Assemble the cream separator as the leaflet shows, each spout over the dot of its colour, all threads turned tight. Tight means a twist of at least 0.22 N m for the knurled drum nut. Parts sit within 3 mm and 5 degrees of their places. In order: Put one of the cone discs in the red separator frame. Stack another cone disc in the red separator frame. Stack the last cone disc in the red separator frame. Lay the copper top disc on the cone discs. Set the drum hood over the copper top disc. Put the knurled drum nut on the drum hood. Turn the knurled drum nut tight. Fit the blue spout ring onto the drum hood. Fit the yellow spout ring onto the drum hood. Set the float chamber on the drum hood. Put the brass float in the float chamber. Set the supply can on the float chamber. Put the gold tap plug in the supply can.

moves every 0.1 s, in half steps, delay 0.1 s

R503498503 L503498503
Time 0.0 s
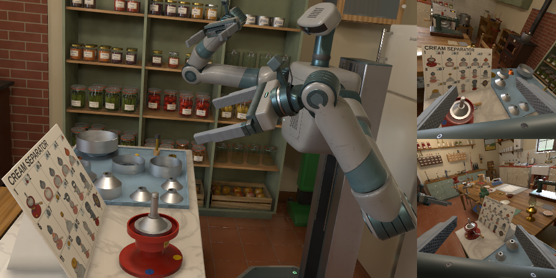C516 R498510618457532416419527552128e491548721 L506547483419540542525459588128e613585463

B500496501
B500485505
B501470509
B501456513
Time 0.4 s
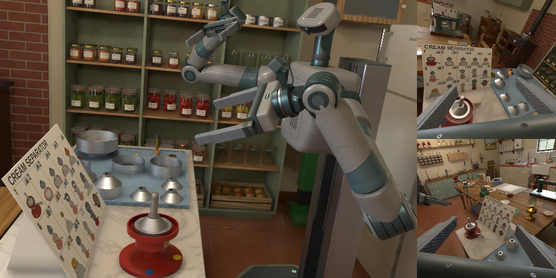C516 R497510621458533415418526551128e488548725 L507548486418540541524459588128e614585469

B502446516
B502440518
B502439519
B502443517
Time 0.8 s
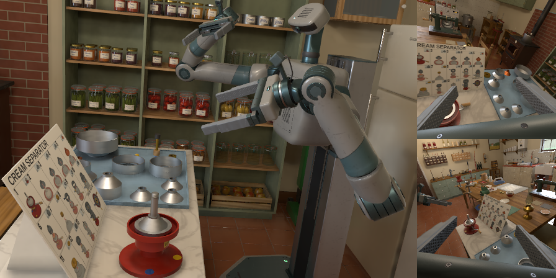C516 R493510639462532413416527547128e482549738 L509547504417541538521460589128e617585486

B502452515
B501464511
B500478507
hold
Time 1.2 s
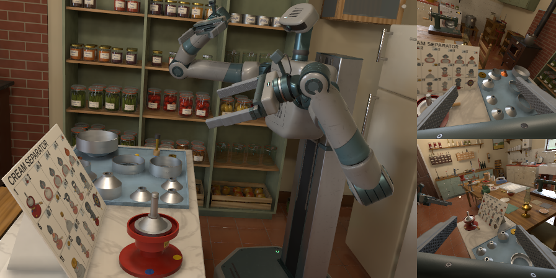C516 R489510653466532412414527544128e472548753 L510547519415541534517460590128e619585509

hold
hold
hold
hold
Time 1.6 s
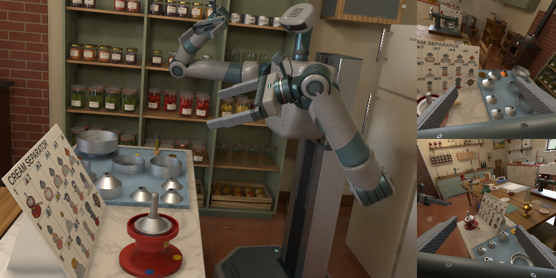C516 R490510651465533412414527544128e472548753 L511547517415540534517459590128e620585509

hold
L501496504
hold
hold
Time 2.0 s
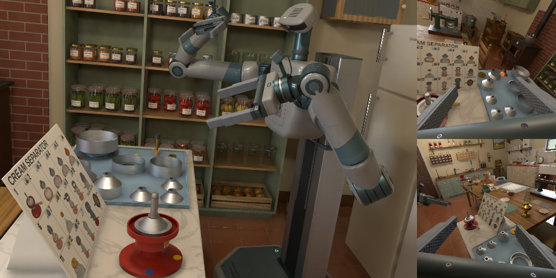C516 R490510652465533412414527544128e472548753 L510547518415540534517459590128e619585509

hold
hold
hold
hold
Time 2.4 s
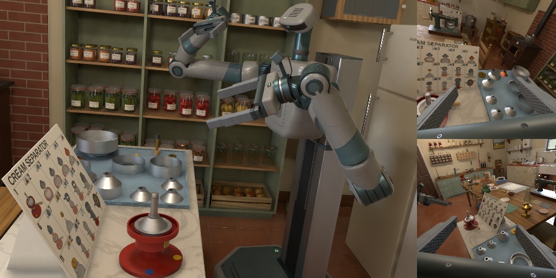C516 R490510652465533412414527544128e472548753 L510547518415540534517459590128e619585509

L499500504
L496502507501500499500
L491504511500500497500e490498498
L487506515501500496500e483498497
L481510521500500494500e477500497
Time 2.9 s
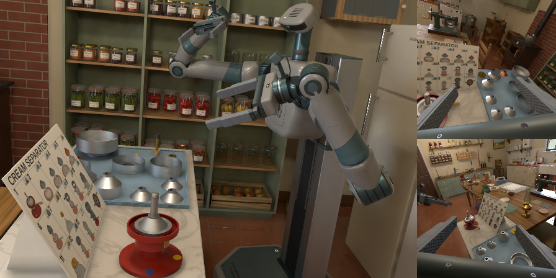C516 R490510652465533412414527544128e472548753 L509548518416541534516459590128e618585509

L477514525501502493500e476500496
L474514531503502492500e473498495
L471516534503502492500e470496495
L467518538502500490500e468496495
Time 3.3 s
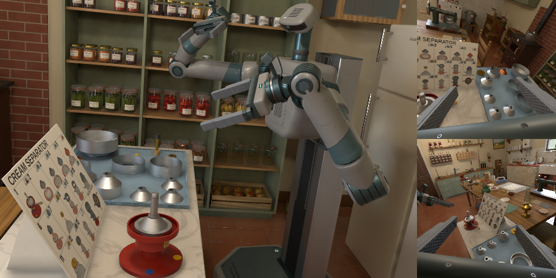C516 R490510652465533412414527544128e472548753 L505550522418544535515457589128e614585508

L466520542500500489500e462494495
L463522545502500487500e459494495
L461522549502500487500e453492495
L460524553500500486500e455490494
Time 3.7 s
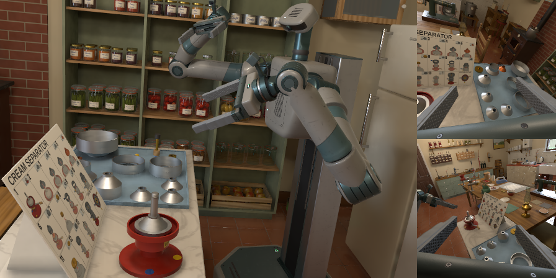C516 R490510652465533412414527544128e472548753 L500554528421549536512455589128e608584507

L458524555499500487500e452486494
L458524558497500486500e449482494
L460524559497500486500e445482495
L460524562496500484500e446478494
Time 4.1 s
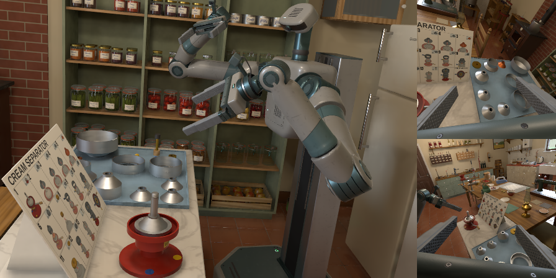C516 R490510652465533412414527544128e472548753 L493558536425556536509455589128e601581506

L461524560494498486500e445476495
L464524560492496486500e445472495
L467524560492496486500e446470497
L470524558490494487500e445466498
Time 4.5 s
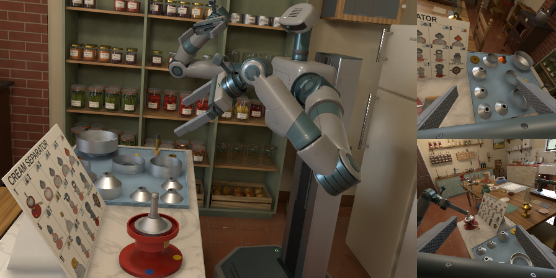C516 R490510652465533412414527544128e472548753 L486563546430563533504457590128e592577505

L471522553490494487500e449462497
L474522551487492487500e449458497
L477520545486492489500e452454497
L480520542485492490500e458452497
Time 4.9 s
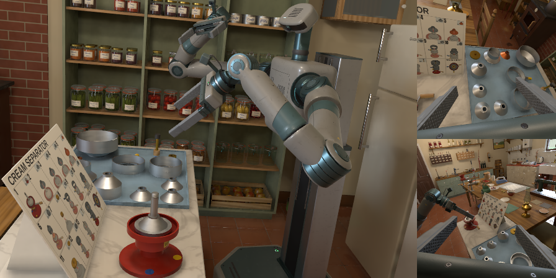C516 R490510652465533412414527544128e472548753 L482566553433569527498462592128e586572505

L483520537486490491500e458452500
L487518532485490493500e465450498
L490518527485488493500e462450501
L493516521483488494500e469448500
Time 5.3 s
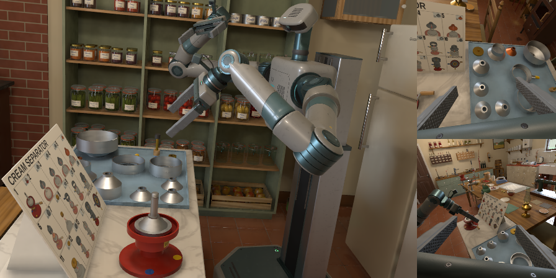C516 R490510652465533412414527544128e472548753 L478570560436575517491471595128e578562504

L493514515484486496500e470446501
L496512510483486497500e477444500
L499512504484486498500e482446501
L500510500484486498500e480448503
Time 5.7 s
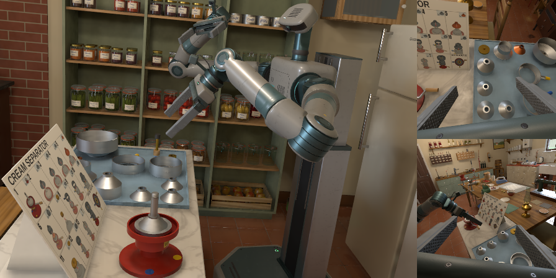C516 R490510652465533412414527544128e472548753 L477573562437578506484479596128e575555504

L501510496484486498500e486450500
L503506492486486500500e487454501
Re501502501 L504504490486488500500e491454503
L506504489487488501500e496454501
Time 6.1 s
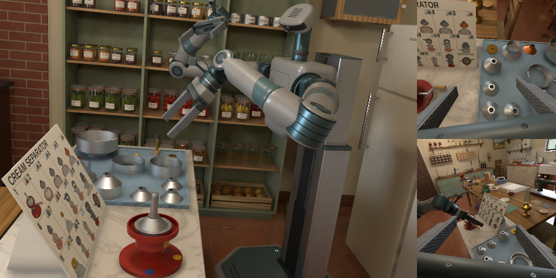C516 R490510652465533412414527544128e472548753 L476575561438578493475488596128e572545505

L506502486487488501500e494456503
L507502485489488503500e496462504
L507500485490488501500e499464501
L507500485491490503500e499468504
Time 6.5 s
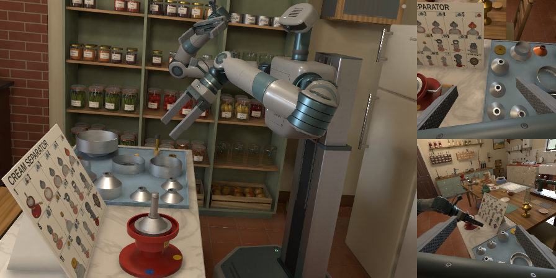C516 R490510652465533412414527544128e472548753 L477576558438577484469494595128e572539505

L507498485491492503500e499472504
L507498487493492501500e497478503
L506498489493492501500e496482501
L506498492e497484503
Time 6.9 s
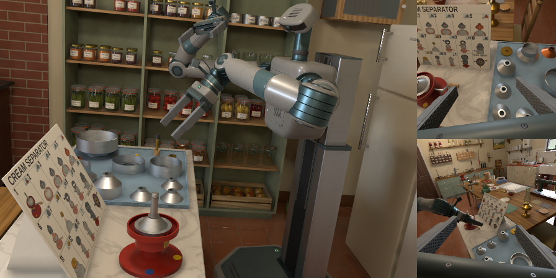C516 R490510652465533412414527544128e472548753 L478576556438575478464498593128e572534505

L504498493496496501500e497488503
L506498494e501492501
Le501494501
hold
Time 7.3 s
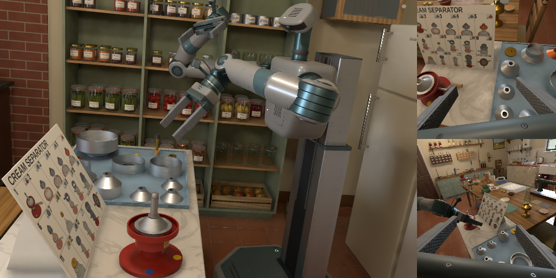C516 R490510652465533412414527544128e472548753 L478576554438574475462500593128e573533505

hold
hold
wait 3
L504496504
hold
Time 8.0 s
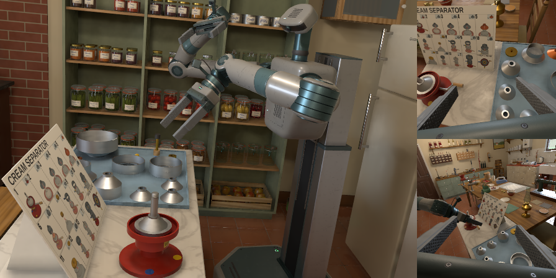C516 R490510652465533412414527544128e472548753 L479576554438574475462500592128e573532505

hold
L503496503
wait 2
R503480503 L496518510500500500460
R503458503 L488544520500502500460
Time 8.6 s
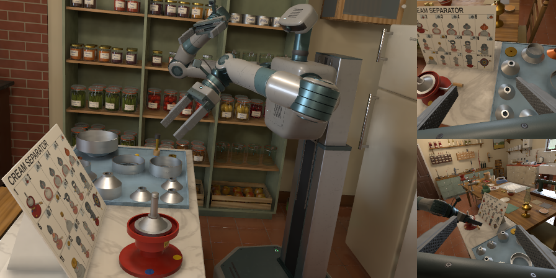C516 R490510652465533412414527544128e472548753 L479576555438574475462500593128e573532505

R501430501 L480578534499504501460
R501414501 L473602544499504501460
R503416500 L468620551499506501465e436554521
R504430501 L467626555500506503500e435562522
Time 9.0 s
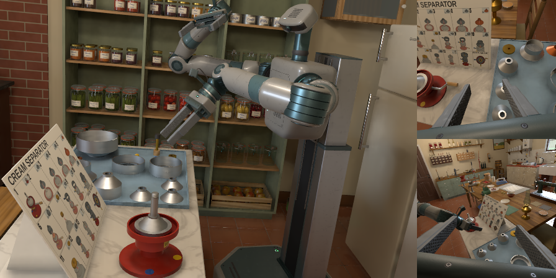C516 R490501652465533412414527544128e472540751 L476585558438574475463500593054e568537507

R504454501 L468628553500506503500e439562526
L470620552500506503500
L476604544500506500500
L481580535500506500500
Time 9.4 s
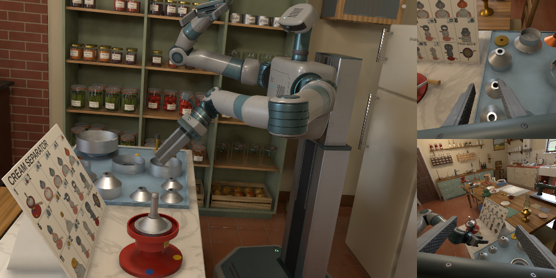C516 R490492652466533412414527544128e472532750 L470608567436574477466500594050e555549512

L488548523
hold
hold
hold
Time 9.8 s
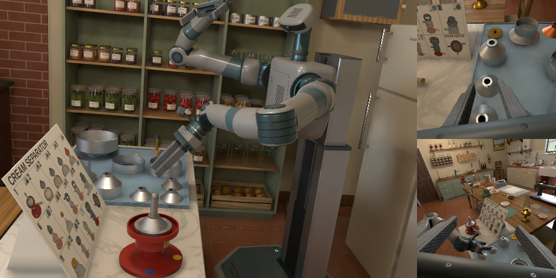C516 R490492652465533412414527544128e472532749 L468616571436574478468500595050e553553513

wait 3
R503498503
R504496504
hold
hold
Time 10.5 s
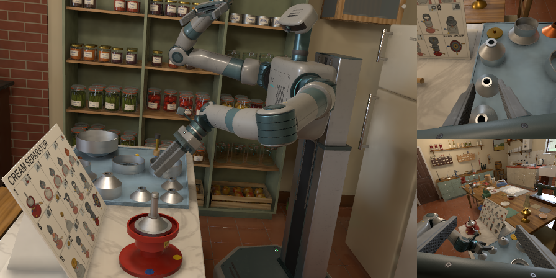C516 R490492652465532412414527544128e472532750 L468616571436574479468500595050e553553513

hold
L489514497
L476528493
L462546487
L456552484e486526511
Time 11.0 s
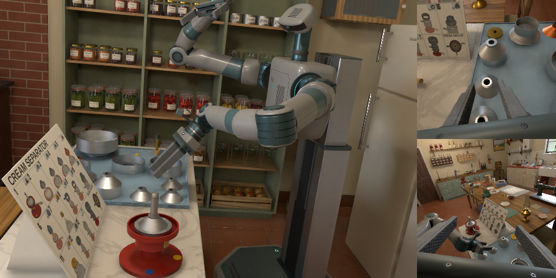C516 R490492652465532412414527544128e472532750 L465619570436574479468500595050e552555514

L459548484e486522511
L466542488e486520511
L473532493e487516510
L480524494e490510507
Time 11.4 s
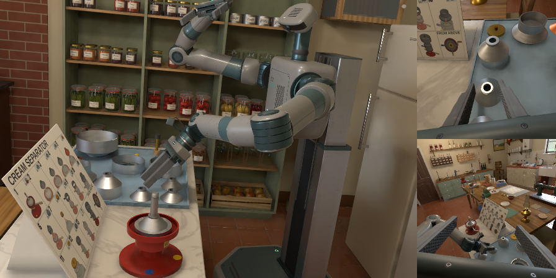C516 R490492652465533412414527544128e472532750 L459627568436574478468500595050e550558515

L487514496
hold
hold
hold
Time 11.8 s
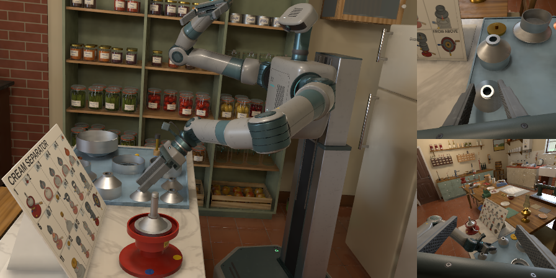C516 R490492652465533412414527544128e472532750 L457630567436574479468500595050e549558516

hold
L501498501500500500460
L503498500500500500460
L503498500500500500460
L503498500499500501490
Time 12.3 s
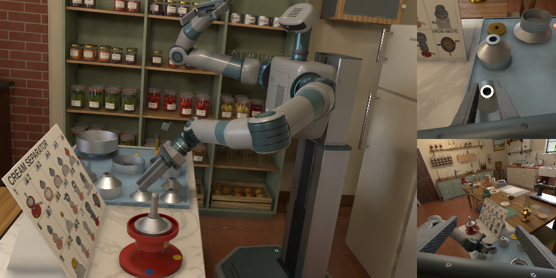C516 R490492652465533412414527544128e472532750 L456630567436574479468500595027e549559516

L501484501499500501490
L501462501500500500490
L501428496
L506398486500498500500e513446487
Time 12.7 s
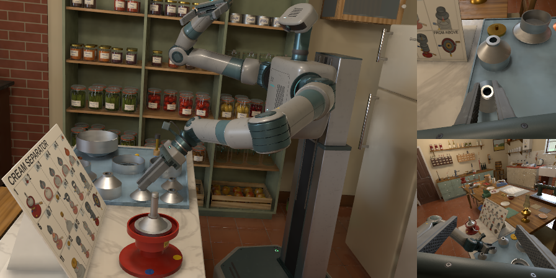C516 R490492652465533412414527544128e472532750 L457627567436573478468500595026e550557515

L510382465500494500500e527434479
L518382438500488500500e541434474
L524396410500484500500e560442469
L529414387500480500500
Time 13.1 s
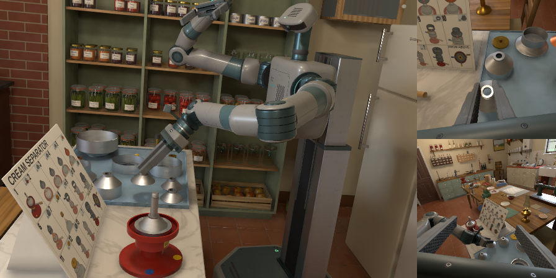C516 R490492652465532412414527544128e472532750 L458612562436573477466500594026e553549513

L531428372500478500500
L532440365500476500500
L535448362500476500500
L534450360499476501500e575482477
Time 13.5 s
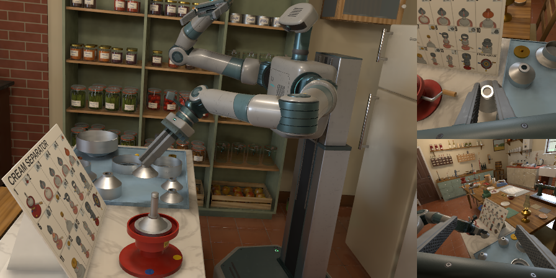C516 R490492652465532412414527544128e472532750 L463598541440574469454500589026e569542506

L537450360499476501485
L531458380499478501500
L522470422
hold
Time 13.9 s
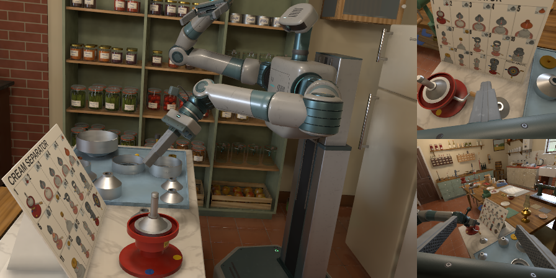C516 R490492652465533412414527544128e472532750 L468591519444573462444500583000e580540503

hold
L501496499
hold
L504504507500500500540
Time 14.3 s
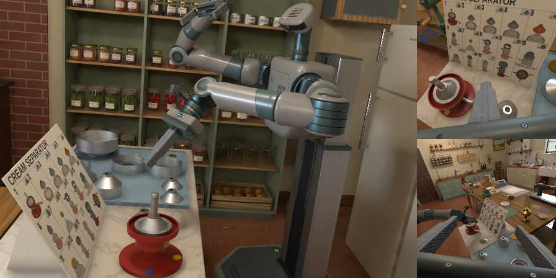C516 R490492652465533412414527544128e472532750 L468590517444573461442500582000e581540503

L508522520500504500540
L512546538500506500540
L521574558500510500514
L526596575500512500500
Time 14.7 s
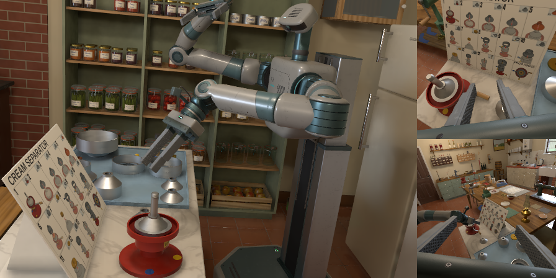C516 R490492652465533412414527544128e472532750 L469595520444573462444500583051e581543503

L530608582499514501500
L529608581499514501500e480540505
L525592571500512500500
L519568554500510500500
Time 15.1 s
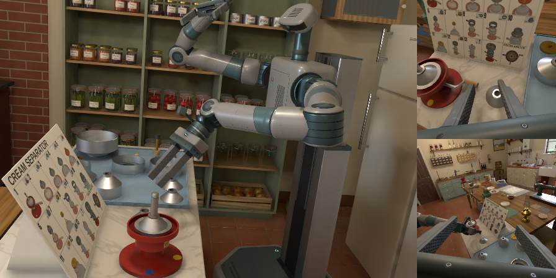C516 R490492652465533412414527544128e472532750 L474611532441573465450500586050e579549503

L511540534
L508518517
hold
hold
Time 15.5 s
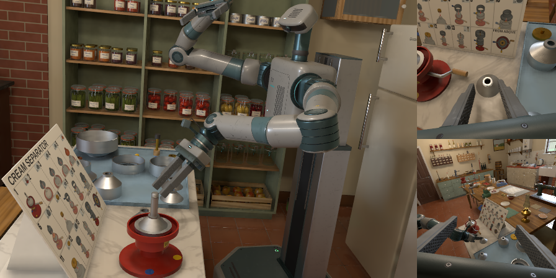C516 R490492652465533412414527544128e472532750 L475619537440573467453500588050e578551503

hold
L489512494
L475528488
L462544481
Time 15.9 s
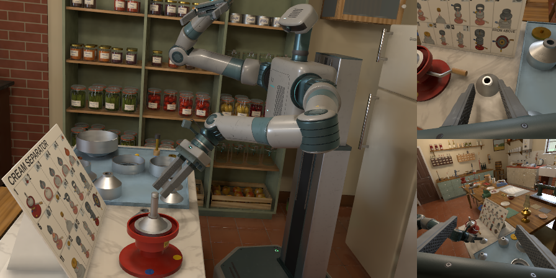C516 R490492652465533412414527544128e472532750 L475619537440573467453500588050e577552504

L456552478
L458548480
L465540481
L475530486
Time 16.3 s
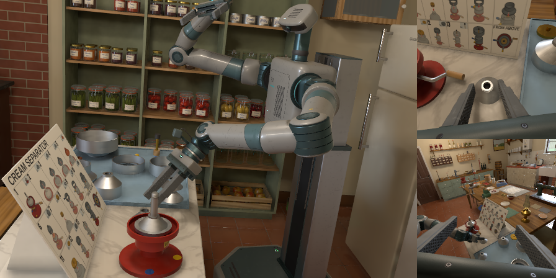C516 R490492652465533412414527544128e472532750 L469627534440573467453500588050e574555505

L480522491
L489514494
hold
hold
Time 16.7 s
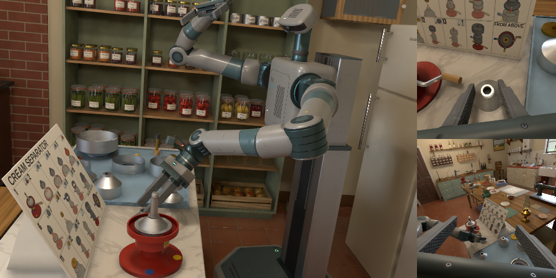C516 R490492652465533412414527544128e472532750 L465632531440573467453500588050e571557506

hold
hold
L501498501500500500460
L501498501500500500460
L501498501500500500460
